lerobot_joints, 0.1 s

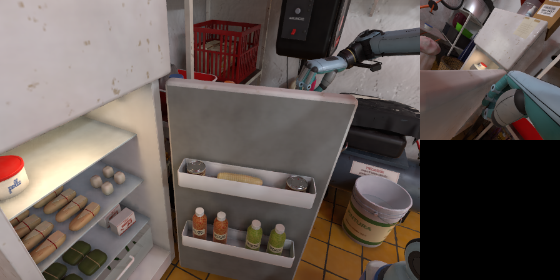R joints 55 2 4 100 -119 -85 75, 689 -278 1082, 32 24 -92, 73 56 40, 1, tips 18 42 148, 29 62 149, 8 60 149, -12 48 79, -25 46 71. Camera 608 587 1423, 38 -75 -54, -89 -46 2
{"j1.pos": 55.3, "j2.pos": 2.3, "j3.pos": 3.9, "j4.pos": 99.6, "j5.pos": -119.2, "j6.pos": -84.7, "j7.pos": 74.8, "grip.pos": 1, "thumb_x.pos": 18.3, "thumb_y.pos": 41.8, "thumb_z.pos": 148.2, "index_x.pos": 28.6, "index_y.pos": 61.9, "index_z.pos": 149.1, "middle_x.pos": 7.7, "middle_y.pos": 60.4, "middle_z.pos": 148.8, "ring_x.pos": -11.6, "ring_y.pos": 47.6, "ring_z.pos": 78.9, "little_x.pos": -25.2, "little_y.pos": 46.2, "little_z.pos": 71.1}

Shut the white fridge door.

{"j1.pos": 55.3, "j2.pos": 2.3, "j3.pos": 4.0, "j4.pos": 99.8, "j5.pos": -119.3, "j6.pos": -84.4, "j7.pos": 74.7, "grip.pos": 0, "thumb_x.pos": 18.3, "thumb_y.pos": 47.9, "thumb_z.pos": 148.2, "index_x.pos": 28.5, "index_y.pos": 60.2, "index_z.pos": 148.9, "middle_x.pos": 7.7, "middle_y.pos": 60.6, "middle_z.pos": 148.8, "ring_x.pos": -11.7, "ring_y.pos": 47.6, "ring_z.pos": 78.9, "little_x.pos": -24.8, "little_y.pos": 46.1, "little_z.pos": 71.1}
